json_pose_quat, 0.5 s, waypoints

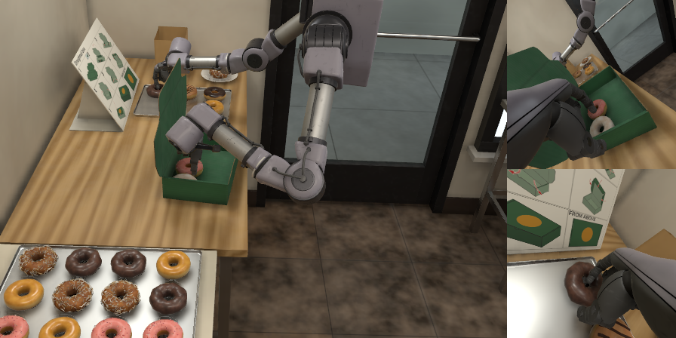R 663 -389 883, -1 0 -100, 76 -65 -1, 25, tips 15 19 124, 23 74 126, 5 44 73, -11 40 65, -27 38 58. L 360 261 1004, 3 -17 -98, -16 97 -17, 30, tips 15 -16 124, 23 -77 126, 5 -44 74, -11 -40 66, -27 -37 60. Base. Camera 13 1563 1922, 11 -81 -57, -98 -17 5
{"right": {"position": [0.663, -0.389, 0.883], "rotation": [0.003, -0.908, -0.420, 0.003], "gripper": 0.025, "thumb": [0.015, 0.019, 0.124], "index": [0.023, 0.074, 0.126], "middle": [0.005, 0.044, 0.073], "ring": [-0.011, 0.040, 0.065], "little": [-0.027, 0.038, 0.058]}, "left": {"position": [0.360, 0.261, 1.004], "rotation": [0.008, -0.083, 0.993, -0.086], "gripper": 0.030, "thumb": [0.015, -0.016, 0.124], "index": [0.023, -0.077, 0.126], "middle": [0.005, -0.044, 0.074], "ring": [-0.011, -0.040, 0.066], "little": [-0.027, -0.037, 0.060]}, "base": [0.000, 0.000, 0.000]}

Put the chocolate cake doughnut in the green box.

{"right": {"position": [0.664, -0.389, 0.865], "rotation": [0.000, -0.908, -0.420, 0.000], "gripper": 0.017, "thumb": [0.015, 0.024, 0.123], "index": [0.023, 0.067, 0.125], "middle": [0.005, 0.043, 0.074], "ring": [-0.011, 0.040, 0.066], "little": [-0.027, 0.038, 0.059]}, "left": {"gripper": 0.029, "thumb": [0.015, -0.015, 0.124]}}
